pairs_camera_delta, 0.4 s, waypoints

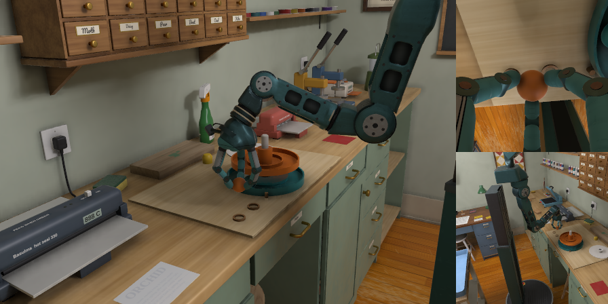R 27 73 1050, 4 94 33, 94 -15 32, 32, tips 0 -24 152, 21 12 151, -21 12 152. Base. Camera 502, -4 -94 -33

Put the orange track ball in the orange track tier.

position x=+5 y=-74 z=+94 rotation rx=+0.4 ry=+0.9 rz=+0.4 grip=-15 thumb thumb_x=+0 thumb_y=+6 thumb_z=-3 index index_x=-8 index_y=-4 index_z=-3 middle middle_x=+9 middle_y=-5 middle_z=-4 | base forward=+0 left=+0 turn_left=+0.0
